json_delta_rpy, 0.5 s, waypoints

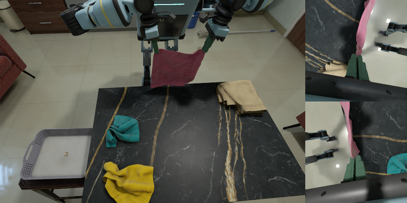R 444 -78 1027, 3 22 -98, 100 1 3, 2. L 447 143 1027, 4 -20 -98, -100 -1 -3, 2. Base. Camera 1043 -139 1471, -58 5 -81, 7 100 1

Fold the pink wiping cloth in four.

{"right": {"position": {"x": -41.1, "y": -11.1, "z": -6.1}, "rotation": {"roll": -0.1, "pitch": -2.6, "yaw": -0.5}, "grip": 0.00}, "left": {"position": {"x": -41.2, "y": -10.8, "z": -6.5}, "rotation": {"roll": 0.0, "pitch": -2.6, "yaw": -0.5}, "grip": 0.04}}
